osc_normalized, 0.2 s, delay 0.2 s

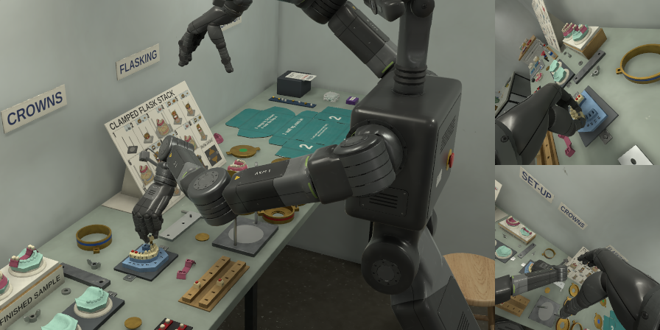R 431 73 511, 0 0 -100, 100 0 0, 96, tips 15 -12 123, 21 106 124, 4 106 125, -13 107 122, -28 104 102. L 563 144 66, -7 1 -100, -21 -98 0, 3, tips 15 -34 124, 16 -59 125, 7 -45 63, -10 -43 56, -22 -42 51. Base. Camera -288 1313 944, 40 -81 -43, -90 -44 0

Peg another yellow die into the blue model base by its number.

[0.000, 0.000, 0.000, 0.000, 0.000, 0.000, -1.00, 0.000, 0.000, 0.000, 0.000, 0.000, 0.000, 0.000, 0.000, 0.000, 0.000, 0.000, 0.000, 0.000, 0.000, 0.000, -0.005, -0.001, -0.015, 0.030, 0.001, 0.028, 0.99, 0.000, 0.000, 0.000, 0.000, 0.000, 0.000, 0.000, 0.000, 0.000, 0.000, 0.000, 0.000, 0.000, 0.000, 0.000, 0.000, 0.000, 0.000]
